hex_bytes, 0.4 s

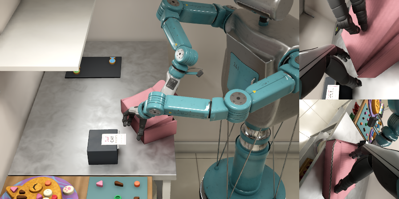R 54 1017 1334, -30 86 42, -40 28 -87, 96, tips 15 -12 123, 20 104 125, 4 106 126. L -61 1082 1227, -25 96 -12, 50 2 -86, 76, tips 15 -1 125, 21 -92 126, 4 -92 125. Base. Camera 2015, 0 60 80, 100 0 0

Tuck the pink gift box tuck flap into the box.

8E87D18BC64F9A07FD00080080080080080080080080080080571F809800800800358800800800800800800800800800800800800
